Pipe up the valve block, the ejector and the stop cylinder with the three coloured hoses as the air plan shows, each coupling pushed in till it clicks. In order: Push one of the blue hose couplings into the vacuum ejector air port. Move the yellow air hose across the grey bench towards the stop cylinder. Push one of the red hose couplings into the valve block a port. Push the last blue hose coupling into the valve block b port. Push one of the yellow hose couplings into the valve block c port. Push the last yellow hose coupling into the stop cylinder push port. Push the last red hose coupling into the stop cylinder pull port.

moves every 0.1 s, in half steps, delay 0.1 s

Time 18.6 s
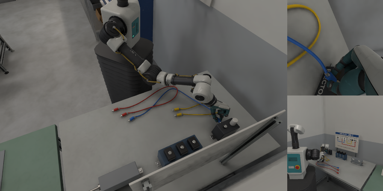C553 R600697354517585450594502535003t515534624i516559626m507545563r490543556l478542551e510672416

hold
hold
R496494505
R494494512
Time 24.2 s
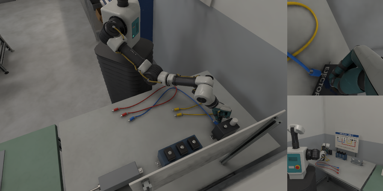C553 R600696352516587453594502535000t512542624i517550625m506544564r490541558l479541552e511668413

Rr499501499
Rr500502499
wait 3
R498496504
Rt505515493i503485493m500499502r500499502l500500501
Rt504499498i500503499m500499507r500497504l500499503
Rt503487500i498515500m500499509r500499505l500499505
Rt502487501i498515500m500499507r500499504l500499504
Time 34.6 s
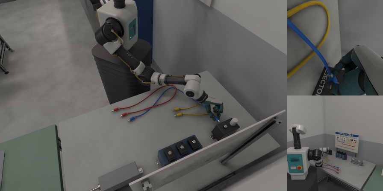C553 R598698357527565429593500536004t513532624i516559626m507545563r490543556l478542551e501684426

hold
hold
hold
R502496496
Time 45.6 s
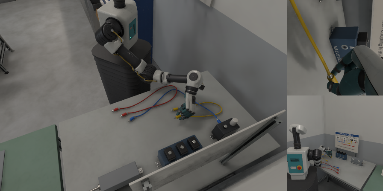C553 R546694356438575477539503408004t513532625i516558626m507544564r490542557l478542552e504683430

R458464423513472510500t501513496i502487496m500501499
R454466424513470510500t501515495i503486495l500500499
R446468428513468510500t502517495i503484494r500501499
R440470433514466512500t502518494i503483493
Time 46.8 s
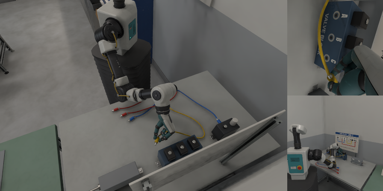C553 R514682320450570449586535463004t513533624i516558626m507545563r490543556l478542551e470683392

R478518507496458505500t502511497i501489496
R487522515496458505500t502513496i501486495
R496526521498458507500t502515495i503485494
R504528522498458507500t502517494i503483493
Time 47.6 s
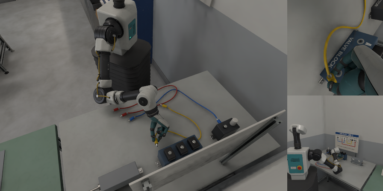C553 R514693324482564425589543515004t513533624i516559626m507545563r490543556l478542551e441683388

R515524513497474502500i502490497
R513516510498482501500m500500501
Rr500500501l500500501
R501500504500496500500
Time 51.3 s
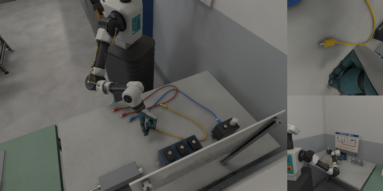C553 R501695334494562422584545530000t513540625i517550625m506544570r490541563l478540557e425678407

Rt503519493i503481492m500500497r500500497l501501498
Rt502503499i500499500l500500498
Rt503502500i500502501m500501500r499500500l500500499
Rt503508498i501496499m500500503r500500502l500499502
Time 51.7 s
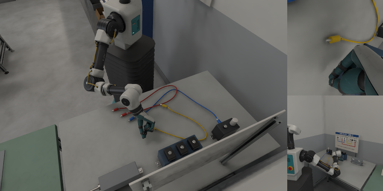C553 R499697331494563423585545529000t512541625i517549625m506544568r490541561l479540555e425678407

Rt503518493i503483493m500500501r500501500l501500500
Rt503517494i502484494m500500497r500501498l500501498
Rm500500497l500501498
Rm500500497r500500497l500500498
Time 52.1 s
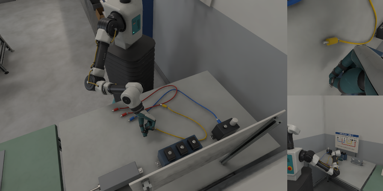C553 R500697332494563422585545529000t512542624i517551625m506544569r490541561l479540555e425678407

Rt504510497i502491497m500500498r500501498l500500499
Rt503509498i501493498m500500499r500500499
Rm500500501r500500501l500500501
Rt503507498i500494498m500500502r500499502l501500502
Rt503502499i500501500m500500504r500499504l501499503
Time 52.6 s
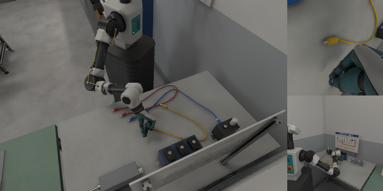C553 R500697332494563422585545529000t512541625i517550625m506544567r490541559l478540554e425678407

Rm500500505r500499504l501499504
Rt503508498i501495499r500500504l500499503
Rt502503499i499500500m500500503
Rt502508498i500495499l500500501
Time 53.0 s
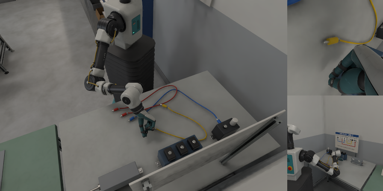C553 R500697332494563422585545529000t513541625i517551626m506544572r490540564l479539558e425678407

R501496502500502500500t503515494i502486494m500499500r500500499l500500499
R507492502499514496500t502507497i501493497r500499500l501500500
R512488503501528492500t502493499i499510501m500500501r500500501l500500501
R519484505500542487500t502484500i498519501m500500502r500500502
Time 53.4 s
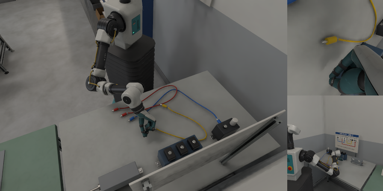C553 R500696332490563423587543524000t513541624i517551625m506543572r490540564l479539558e427680407

R522484506499550486500i498516500
R525486506499556483500m500500501l500500501
R523490507499560483500
R523492507498560484500i500501500
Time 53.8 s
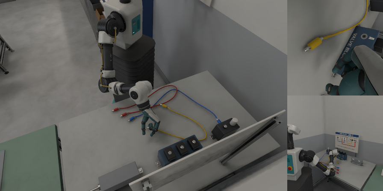C553 R504694333471566431594533492014t515526624i515567625m506543574r490540566l478539559e442688412

R523494510496560485500
R524496512495560486500
R524496512495560486500
R525496513493558488500
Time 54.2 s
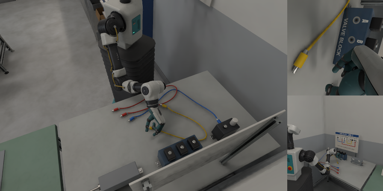C553 R508694335452569446585522453015t515525624i515568625m506543574r490540566l478539560e462692420

R524498514491558489500
R525498516491558489500
R524498514491560489500
R525498516490560490500
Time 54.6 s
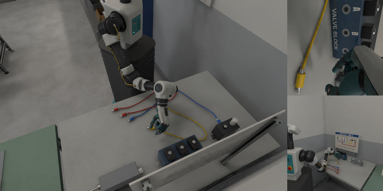C553 R512694338439572466560513421015t515525624i515568625m506543574r490540566l478539560e478690425

R525498519487558490500
R525498519485558491500
R523498520487558493500
R520498520489552493500
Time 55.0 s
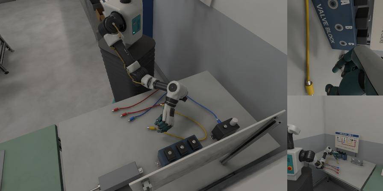C553 R517695342434574486523502403015t515525624i515568625m506543574r490540566l478539560e490684426

R516498518489546493500
R511498514491534495500
R509498511493524498500
R503498508497512500500
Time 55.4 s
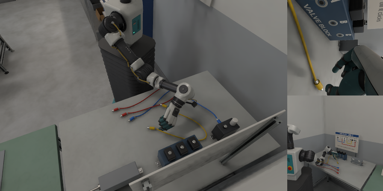C553 R520695346435576500494495400015t515525624i515568625m506543574r490540566l478539560e498677425

R501496504
hold
hold
R497498502
R482512503
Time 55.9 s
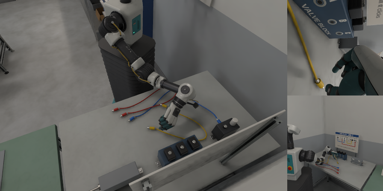C553 R521695346435576502490495401015t515525624i515568625m506543574r490540566l478539560e499675424

R465526504
R455536504
R458534505
R471534505500498500500
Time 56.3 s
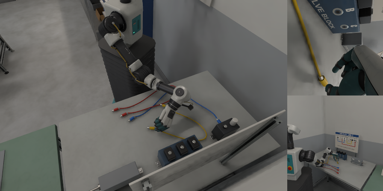C553 R514701346436576502490495401015t515525624i515568625m506543574r490540566l478539560e494680425

R485530504
R492526503
R497518502
R497508502
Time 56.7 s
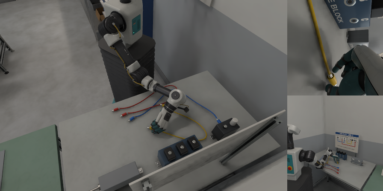C553 R511707346435576501491495401015t513526624i515568625m506543574r490540566l478539560e490684426

R497506502t503499500
Rt504499501
Rt504504501i500495500
hold
Rt503505500i500495500
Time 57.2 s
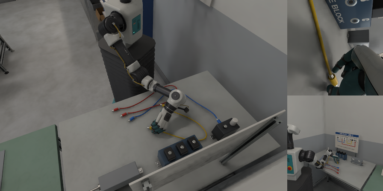C553 R511708346436576502491495401015t511526624i515567625m506543574r490540566l478539560e490684426

Rt504507500i501494500
R497500502t504507500i501494500
R498494504t504506500i501493500
R498484504t503506500i501492500
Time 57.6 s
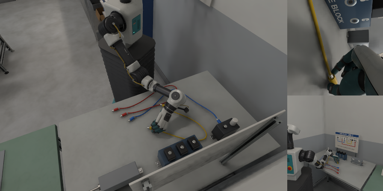C553 R511708346435576501491494401007t512531625i515563626m506543574r490540566l478539560e490684426

R498472504t502503499i500496499
R498460504t501509497i501491496m500500499r500500499l501500499
R499456506t501515495i502486494m500500497r500500497l501500497
R500462503t501510497i502492497
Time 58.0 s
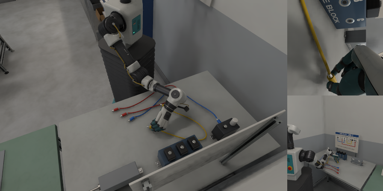C553 R511704346436576502491495401004t514532625i516559626m506543574r490540566l479539560e490684426

Rm500500497r500500497l501500497
Rm500500497r500500497l500500497
Ri501491497m500500497
Rm500500497r500500497l500500498
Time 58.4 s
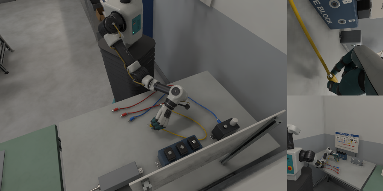C553 R511699346435576502491495401003t514533624i516559626m506544570r490540562l479539556e491683425

Rm500500497r500500497l500501498
hold
R500494503m500500497r499501498
R498490491500492500500l500501499
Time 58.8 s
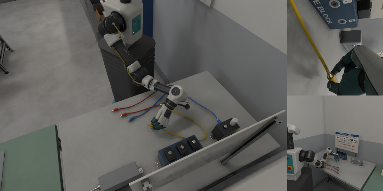C553 R511699346435576502491495401003t514533624i516559626m507544567r491540558l479540553e491683425

R497482477500482500500
R495476464501470502500m500501499r500502499l500501499
R494470456501464502500
R492466451501460502500t501510497m500501499
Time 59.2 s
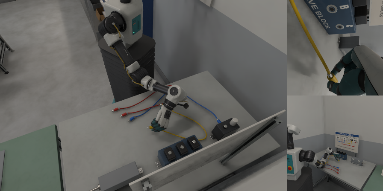C553 R510697342435576495503495400003t514533624i516559626m507544565r490541557l478541552e489683424

R492468451501458502500t501511497i501489497
R492470453501456502500t501513496i502487496m500500499r500500499
R493470458501456502500t502515496i503485495l500500499
R494472459501458502500t502516495i503484494
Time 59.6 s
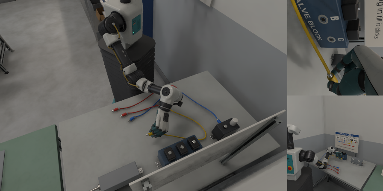C553 R509691330438575477531497405004t513533624i516559626m507545564r490543557l478541552e483684419

R493476465501458502500t503518494i503482493
R492482471501458502500i502482493r500501500
R492484476501458502500
R492488483501458502500
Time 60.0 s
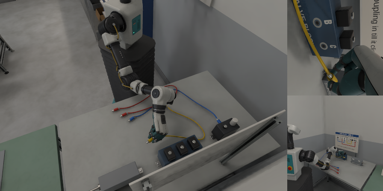C553 R508687322446575461558499419003t513534624i518559626m507545563r490543556l478541551e474684414

R494494492500458500500
R499500498497458500500
R500504503497458500500
R503506508497458500500
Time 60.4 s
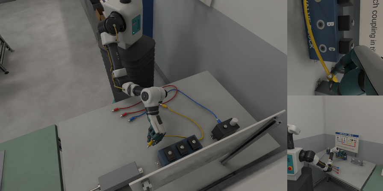C553 R508686319458574448577500436003t513534624i517559626m507545563r490543556l478541551e463685411

R504506512497458500500
R507510515497458500500
R508512517500458500500
R509512518500458500500
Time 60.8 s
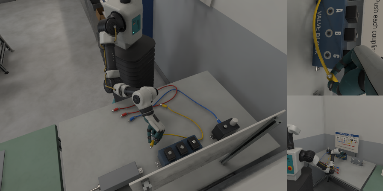C553 R509689320477573435594499465003t513534624i517559626m507545563r490543556l478541551e449686410

R511512517500458500500
R511514517497458500500
R512514516497456500500
R512516516500456500500
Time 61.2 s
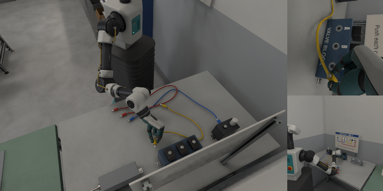C553 R512692323496572431600500494003t513534624i517559626m507545563r490543556l478541551e438683408

R513516513500458500500
R511514511499462498500
R509512508499466498500
R506510508500474500500
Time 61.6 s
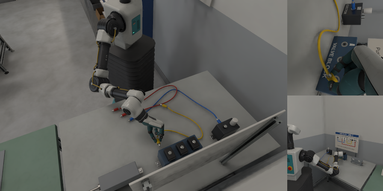C553 R516696325517571432597500523003t513534624i517559626m507545563r490543556l478541551e431679405

R505504506499482498500t503512496i501487495
R502500506t503507498i500492497
R501496504502496499500
R500496503t502508498
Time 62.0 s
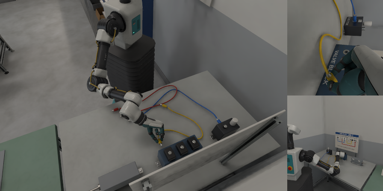C553 R517698326526571434593499536003t514534624i516559626m507545563r490543556l478541551e430677404

Rt500509498l501500501
hold
hold
hold
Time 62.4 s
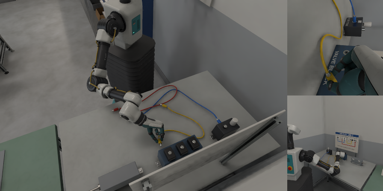C553 R517698326527571435593499537004t515533625i516559626m507545563r490543556l478541551e430677404

hold
hold
hold
Rt501504498i501496499
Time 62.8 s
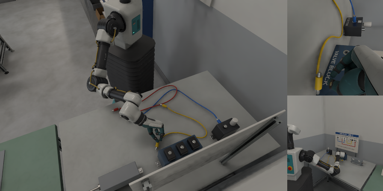C553 R517698326527571435593499537000t515540623i517553624m507545563r490543556l479541551e430677404

Rt500496501i499505502m500500503r500499502l500499502
Rt500500501i500501502m499499511r500497510l500498508
hold
R502498493505492504500i500496500
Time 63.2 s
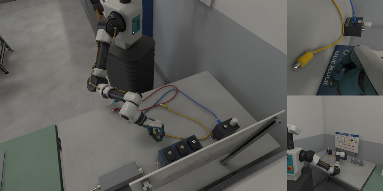C553 R517698326527571435593499537000t515538624i516556625m507544567r490542559l478540554e430677404

R507496482512482506500t500503501i500496500m500500502
R508494481515478506500t500501500i500498499
R506494488514482505500t501509497i502491496m500500499r500500498l501500499
R502494496t502516494i503484494m500500497r500500497l501500497
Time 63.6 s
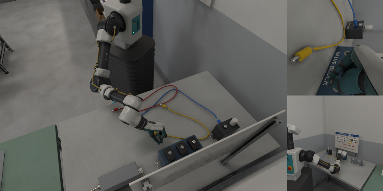C553 R518698323530576443589499546000t515540625i516553626m506543574r490540566l478539559e437674400

R500494500t502518493i503482493r500500497
R500496503500500500500m500500497r500500497l501500497
R500496503m500500497r500500497l501500498
Rm500500497r500500497l500500498
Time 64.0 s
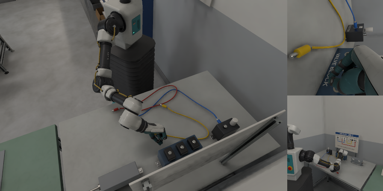C553 R519698322532578447587498549000t515542624i518551625m506544571r490540563l479539556e440673398

R502494503500504500500t502515494i501484493
R507492502498516501500t501505497i500495497m500500501r500500501l500500501
R512488503498530501500t500490500i497509500m500500505r500500502l500500504
R519486505498544501500t500484501i495519501m500500506
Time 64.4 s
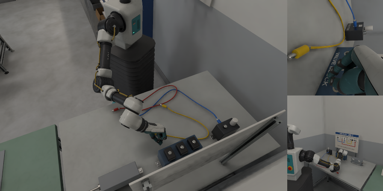C553 R519698322529578445589499545000t515542624i522550625m506544568r490540560l479539555e440674399

R521486507498552501500t500485501i497516501r500500502l500500504
R519490511500556500500i498510500r500500502l500500502
R514492512499558498500r500500502
R511492514496560498500r500500502
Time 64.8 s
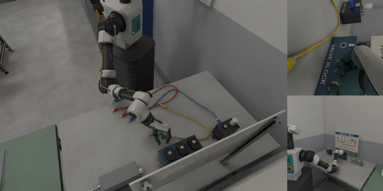C553 R522696322509579439599499513014t515527624i516567626m506544574r490540564l479539559e447681405

R509494515497562500500
R509494518497560500500
R506496521497560500500
R504496522497560500500
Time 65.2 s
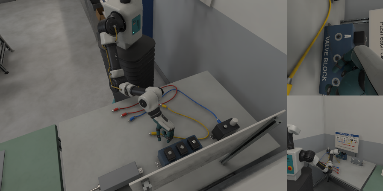C553 R523695325484578440596498472016t515525624i516568625m506544574r490540565l479539560e461688414

R504496522498560501500
R506496524498558501500
R505496526498560501500
R505496526498560501500
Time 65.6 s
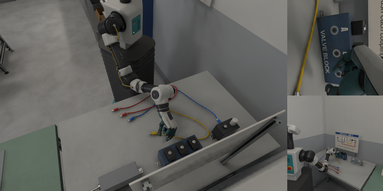C553 R524695329462578450577497436016t515525624i516568625m506544574r490540565l479539560e476689422

R505496526497560502500
R504498528497558502500
R504498528498556501500
R502496526498552501500
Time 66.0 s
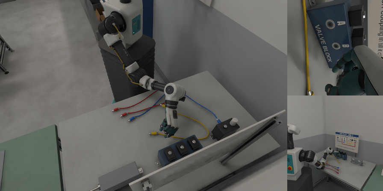C553 R524695335444577469544496410016t515525624i516568625m506544574r490540565l479539560e489685425

R503496523498544501500
R500496520498532501500
R500496513498520501500
R499496508498510501500
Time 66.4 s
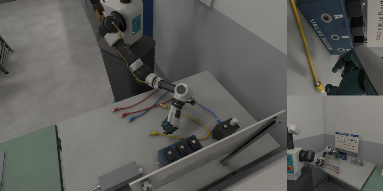C553 R524695340437577487514495401016t515525624i516568625m506544574r490540565l479539560e496678425

hold
hold
hold
R480512498
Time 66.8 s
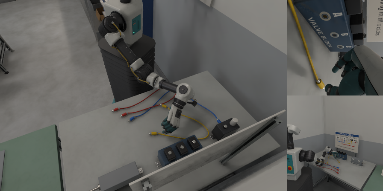C553 R524695341436576489510494401016t515525624i516568625m506544574r490540565l479539560e497677425

R461528495502500499500
R449536494
R454534496
R468534497
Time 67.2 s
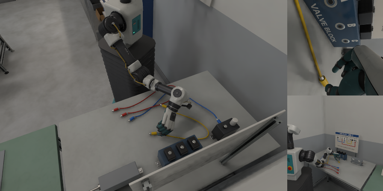C553 R517701339437577490510495401016t515525624i516568625m506544574r490540565l479539560e492681424

R483532501
R494524502
R497518502
hold
